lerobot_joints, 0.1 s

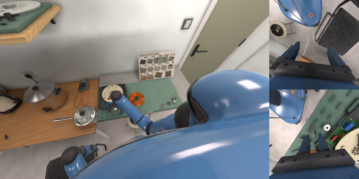R joints -24 5 109 0 -113 84, 423 -60 884, 1 1 -100, 86 51 1, 29. L joints 13 -34 137 0 -103 -2, 220 248 861, 0 0 -100, -20 98 0, 94. Torso joints 705. Base. Camera 94 -33 1620, 51 -26 -82, -45 -89 0
{"right_j1.pos": -24.4, "right_j2.pos": 5.1, "right_j3.pos": 109.0, "right_j4.pos": 0.0, "right_j5.pos": -113.4, "right_j6.pos": 83.8, "right_grip.pos": 31, "left_j1.pos": 13.2, "left_j2.pos": -34.1, "left_j3.pos": 137.3, "left_j4.pos": 0.1, "left_j5.pos": -103.3, "left_j6.pos": -1.7, "left_grip.pos": 100, "t1.pos": 705.2, "forward.pos": 0.0, "left.pos": 0.0, "turn_left.pos": 0.0}

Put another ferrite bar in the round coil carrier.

{"right_j1.pos": -24.7, "right_j2.pos": 4.1, "right_j3.pos": 109.3, "right_j4.pos": 0.0, "right_j5.pos": -113.3, "right_j6.pos": 84.5, "right_grip.pos": 31, "left_j1.pos": 13.2, "left_j2.pos": -34.1, "left_j3.pos": 137.2, "left_j4.pos": 0.1, "left_j5.pos": -103.3, "left_j6.pos": -1.8, "left_grip.pos": 100, "t1.pos": 705.3, "forward.pos": -0.1, "left.pos": 0.0, "turn_left.pos": 0.0}
